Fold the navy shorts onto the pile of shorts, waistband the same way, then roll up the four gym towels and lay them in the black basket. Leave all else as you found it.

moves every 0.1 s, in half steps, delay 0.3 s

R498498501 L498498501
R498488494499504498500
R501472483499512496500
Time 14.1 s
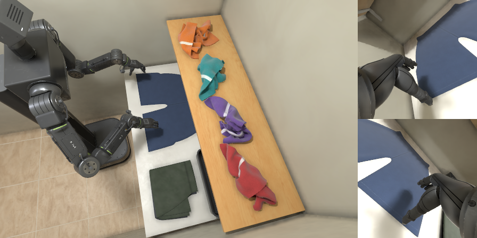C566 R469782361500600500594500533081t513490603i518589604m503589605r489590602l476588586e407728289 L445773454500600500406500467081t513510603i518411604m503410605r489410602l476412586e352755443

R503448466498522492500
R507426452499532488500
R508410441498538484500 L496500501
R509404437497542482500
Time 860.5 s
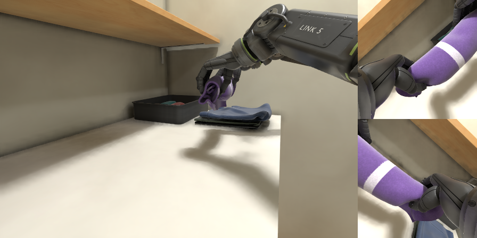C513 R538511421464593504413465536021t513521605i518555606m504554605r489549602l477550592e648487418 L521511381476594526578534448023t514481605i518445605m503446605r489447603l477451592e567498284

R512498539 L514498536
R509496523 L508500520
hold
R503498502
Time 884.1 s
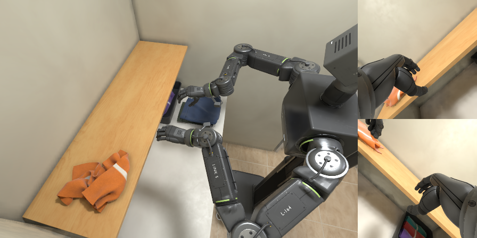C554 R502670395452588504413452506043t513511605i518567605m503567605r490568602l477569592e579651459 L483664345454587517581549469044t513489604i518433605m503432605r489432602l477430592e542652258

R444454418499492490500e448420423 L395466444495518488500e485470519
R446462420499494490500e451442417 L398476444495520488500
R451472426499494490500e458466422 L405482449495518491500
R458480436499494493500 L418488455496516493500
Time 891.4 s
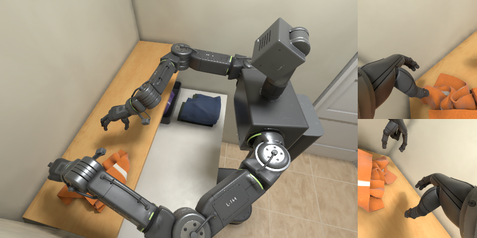C554 R434655350466594494408466483060t513503605i520574606m505577605r492533556l482533550e500629428 L406651305474596513592528473057t513494604i520425605m505423605r491466556l482467551e504640263

R502510487502502490500t500502500i500497500m500498500r500501499e500482476 L510502488508472479500t500496500i500503500m500502500
R502510487502502490500t500504500i500496500m500495500e500486476 L510504488508472479500t500505500
R502510487502502490500t500512498i500493499m500492499r500500499e500490476 L510506488508472479500t500504500m500502500
R501512489502502490500t499500500i500499500m500498500r500500501e497502473 L510506488508474479500r499500500
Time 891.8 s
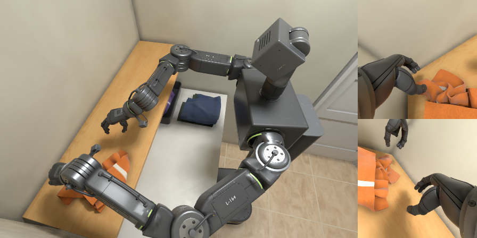C554 R434657348472596495405472484041t513514604i520567605m505568605r492534555l482533550e500628424 L408651303484598515598518488042t513485604i520431605m505430605r492466555l482467550e503638264

R499514490502502490500t500498500e498506477 L510506491508474479500
R502514490502502490500r500500501 L509506489508474479500e488484519
R500514492502502490500 L510508491507472480500e492478515
R502514490501502489500 L510508488507472480500e494470514
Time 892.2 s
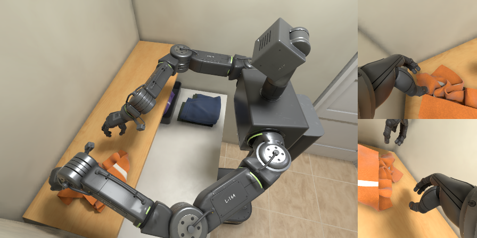C554 R434659346478597497404477484030t513519604i520562605m505563605r492534555l482533550e499626421 L409653300493598518600507504044t513489604i520432605m505432605r492466556l482467550e502636266

R502516490501502489500 L510508488509472481500e494468514
R502516490502502490500 L512508486514474482500e495474510
R502518490502502490500 L510510488515474484500e501480507
R500518492502502490500e501498475 L510510488515474487500e501484504
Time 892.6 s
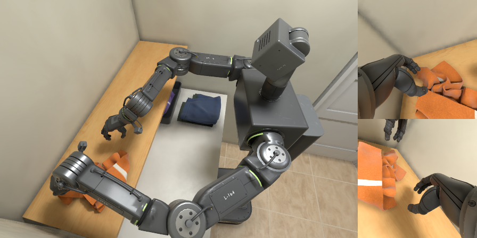C554 R433661344484599498402483485036t513515604i520564605m505564605r492534556l482533550e499627417 L410654299501598521598495519044t513489604i520432605m505432605r491466556l482467550e501633267

R502518493500502492500e501494475 L509512486516472488500e497484503
R502518493500504492500e501492475 L510514488518472487500e500486503
R503518494500504492500 L510516488518472487500e504488502
R503522492500504492500 L510518488518472487500e498490504
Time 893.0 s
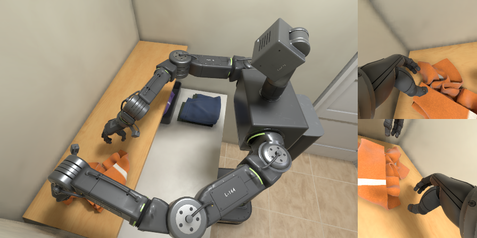C554 R433665342490599499402489486036t513515604i520564605m505564605r492534556l482533550e499628413 L412656296506595530593484533044t513489604i520432605m505432605r491466556l482467550e501629267

R502524493500504492500 L510520488518472487500e498490504
R500526494502504493500 L510520488516474488500
R502526496502504493500 L510518488516476488500
R502524496502504493500 L510516491515478489500
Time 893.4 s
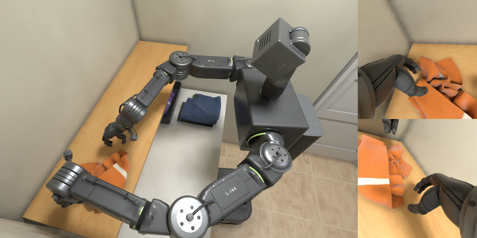C554 R433668340494600499401494488036t513515604i520564605m505564605r492534556l482533550e499627410 L413659294508591540585473545044t513489604i520432605m505432605r491466556l482467550e502627267

R503518497500504494500 L509514492512482492500e496498504
R504514499 L507510496507486493500e498492507
Le497492508
L504500502501496499500
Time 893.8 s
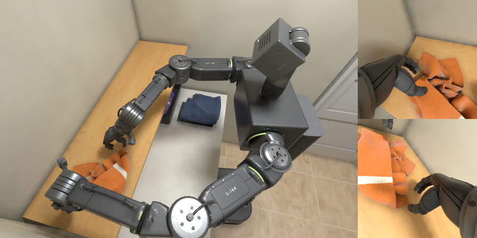C554 R433672339499600500400499490036t513515604i520564605m505564605r492534556l482533550e499630407 L414662292508587549577463553044t513489604i520432605m505432605r491466556l482467550e503627266

hold
R503498503
hold
hold
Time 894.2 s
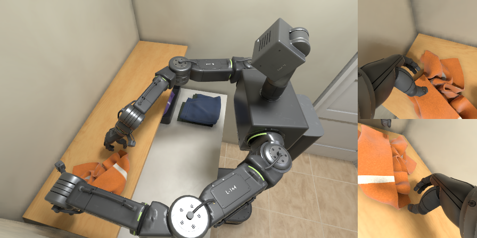C554 R433674339500600500400500491036t513515604i520564605m505564605r492534556l482533550e499631406 L414663292507585552573460555044t513489604i520432605m505432605r491466556l482467550e503626266

R503504503 L506504503
R503510503 L507510505
R503520503 L507518505
R504526502 L508524503
R503530500 L508528503
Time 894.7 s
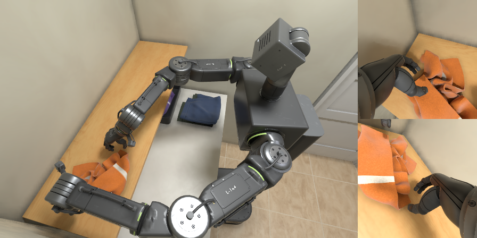C554 R433674339500600500400500491036t513515604i520564605m505564605r492534556l482533550e499631405 L414663292507585552573460555044t513489604i520432605m505432605r491466556l482467550e503626266

R504532499 L508528503
R504530502 L507526505
R504526502 L508524503
R503522503 L506518503
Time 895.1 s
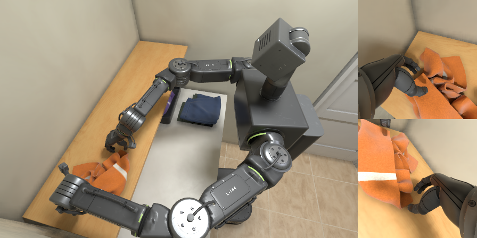C554 R433678339500600500400500491036t513515604i520564605m505564605r492534556l482533550e498633405 L414667292507585552573460555044t513489604i520432605m505432605r491466556l482467550e503628265

R503514503 L506514503
R504508502
hold
hold
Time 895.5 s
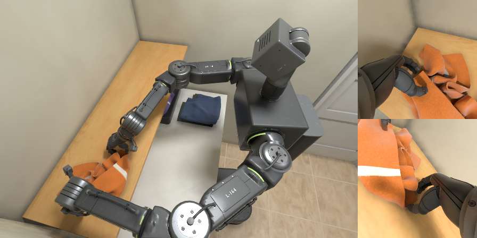C554 R433682338500600500400500491037t513515604i520564605m505564605r492534556l482533550e498635405 L415672292507585552573460555044t513489604i520432605m505432605r491466556l482467550e504629264

hold
Rt500502500i500497500m500497500 Lt500497500i500503500m500503500
R503504503t500505500i500495500m500495500 L503498503t500495500i500505500m500505500
Ri500495500 L504498504i500505500
Ri500495500m500495500 Lt500496500i500505500m500505500
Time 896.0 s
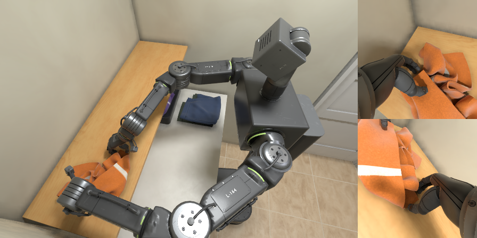C554 R433683338500600500400500491036t513515604i520564605m505564605r492534556l482533550e498636405 L415673292507585552573460555044t513489604i520432605m505432605r491466556l482467550e504630264

Rt500504500i500495500m500495500 Lt500496500i500505500m500505500
Ri500495500m500495500 Lt500496500i500505500m500505500
Rt500504500i500494500m500495500 Lt500496500i500505500m500505500
Ri500494500m500495500 Lt500496500i500505500m500505500
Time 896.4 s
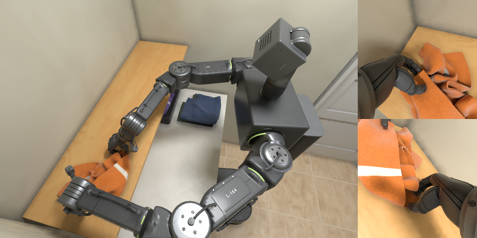C554 R433683338500600500400500491027t513518604i520558605m505558605r492534556l482533550e498636405 L415673292507585552573460555033t513484604i520438605m505438605r491466556l482467550e504630264

R503504503500500500500t500504500i500494500m500495500 Lt500496500i500505500m500505500
Rt500504500i500494500m500495500 Lt500496500i500505500m500505500
Rt500505500i500494500m500495500 L503498503t500496500i500505500m500505500
Rt500505500i500494500m500495500 L504498504t500496500i500505500m500505500
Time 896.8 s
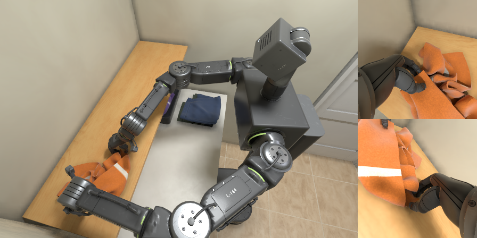C554 R433683338500600500400500491019t513520604i520551606m505552605r492534556l482533550e498636405 L415673292507585552573460555022t513479604i520444605m505445605r491466556l482467550e504630264

Rt500505500i500494499m500495500 Lt499496500i500506500m500505500
Rt500506500i500493499m500495500 L504498504t499496500i500506500m500505500
Rt500506500m500494500 L504498504t500495500i500506500m500505500
Rt500502500i500496499m500494500 Lt500495500i500506499m500505500
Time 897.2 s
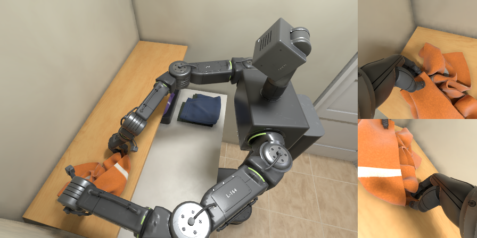C554 R433683338500600500400500491010t513523605i520545606m505546605r492534556l482533550e498636405 L415673293507585552573460555012t513475604i520450606m505451605r491466556l482467550e504630263

Rt501511497i498497499m499495497r500500499 Lt500494500i500507499m500506500
Rt503528489i495489495m498488492r500500498l500501499 Lt500493499i500507498m500506499
Rt505542477i493482490m497481486r500500497l500500498 Lt500492499m500506499
Rt506544474i492481489m497480486l501500498 Lt501487496i498505498m499505497
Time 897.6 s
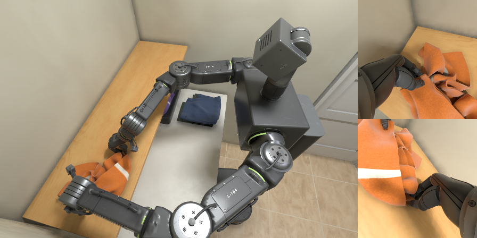C554 R433683338500600500400500491004t513524605i521540605m506541606r492534556l482533550e498636405 L416672293507585552573460555003t512472605i520456606m505456606r491466556l482467550e504630263

Rr500500498l501500498 Lt503470487i495512494m498513492r500500498l500499499
Rr500500498l501500498 Lt506458475i492518490m496520486l501500498
Ri491480488m497480486r500500498l500500498 Lt508456471i492522488m497522485r500500497l501500498
Rt506543474r500500498l500500498 Li494523487l501500498
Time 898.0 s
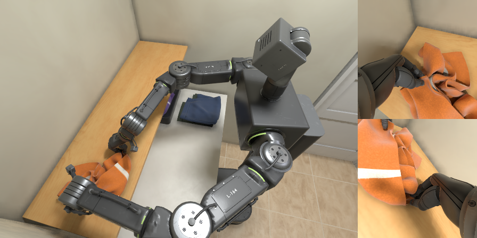C554 R433683338500600500400500491000t513527605i520540605m505540605r492534553l482533548e498636405 L416672293507585552573460555000t512470606i521459605m505459606r491466556l482467550e504630263

Rr500500498l500500498 Li493520488r500500498l501500498
Rt506544473m496479485r500500498 Lr500500498l500500498
Rr500500498l500501499 Lr500500498l500500498
R503504503r500501498l500501499 L503498503r500500498l500500498
R504498507500502503500 L501492504494504503500r500500498
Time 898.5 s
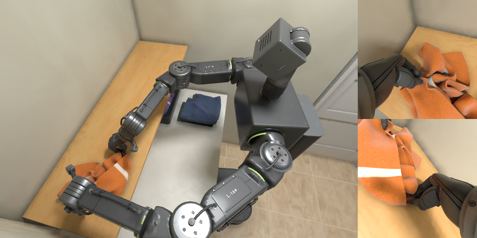C554 R433683338500600500400500491000t513527605i521540605m505539606r492534550l482533545e498636405 L416672293507585552573460555000t511467605i520462604m505461605r492466552l483467547e504630263

R506490513500504503500l500501499 L503482506491510505500r500499498l500499498
R510478520500506506500r499501499e499482520 L502472511484516509500r500499498
R514466528498506507500e499472528 L505464514481520512500
R517458530500506508500e500468530 L505460517478524515500r500499499l500499499
R517456530499508511500r500501499 L506460519478526517500
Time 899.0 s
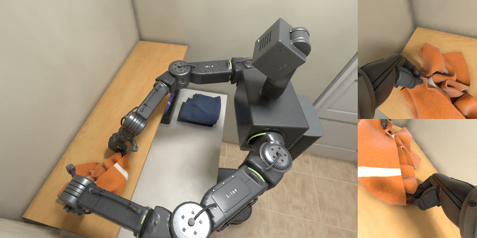C554 R433683339499600500400499492000t513527605i521540605m506539606r492535548l482534543e498636406 L416672293507586550575462555000t511467605i520461604m505461605r492466549l482467544e504629263

R517456528499508511500e504466529 L506460519479526519500r500499499
R513456526499508511500e506460524 L505464520479524519500r500499499
R513456526499508511500e507456523 L505464520481524520500
R513456526499508511500e509452519 L505466523481524520500
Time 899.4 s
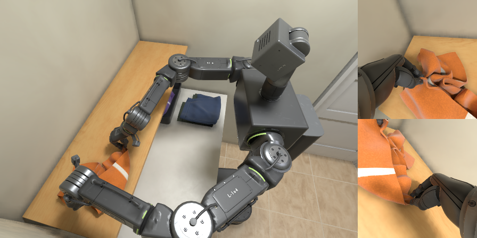C554 R435677343495600500400495496000t513527605i521540605m506539606r491535547l482535543e498631411 L416666295506592539583474549000t511467605i520461604m505461605r492465548l482465543e505627263

R514460525501506510500e511454517 L506470524482524519500
R513464520501506510500e511460512 L506472524485522516500
R511470517e507472507 L506478519487518512500
R508478515500504506500 L505484514491512508500
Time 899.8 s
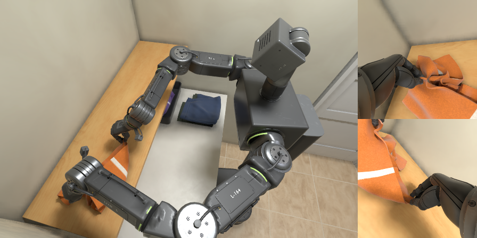C554 R436670347488599500401488500000t513527605i521540605m506539606r491536547l482535543e499624416 L416661297500596528591488539000t511467605i520461604m505461605r492464547l482465542e507624261

R505486509 L504490510494508505500
hold
hold
L504498502
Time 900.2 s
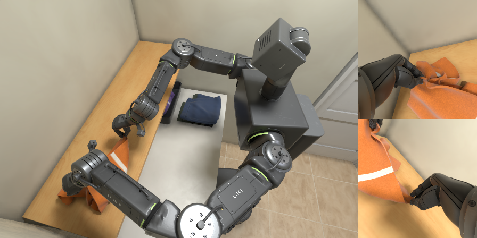C554 R438665349483599501401483503000t513527605i521540605m506539606r491536547l482535543e501618418 L416657300495598521596498529000t511467605i520461604m505461605r492464547l482465542e507623261

hold
hold
hold
hold
R501488510500500503500 L504490510497502506500
